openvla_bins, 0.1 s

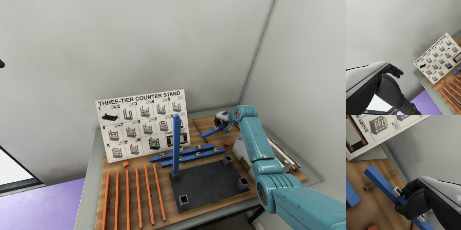R 264 69 768, 18 68 71, -40 -61 68, 14, tips 18 35 122, 25 64 124, 5 64 124. L -314 -63 215, 0 79 61, 27 59 -76, 96, tips 15 12 123, 21 -106 124, 4 -106 125. Base. Head -16 38. Camera 1437, 0 -79 -61

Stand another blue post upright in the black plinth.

129 125 116 141 139 114 0 128 128 128 128 128 128 128 128 128 128 128 128 128 128 128 255 128 128 128 128 128 128 128 128 128 128 128 128 128 128
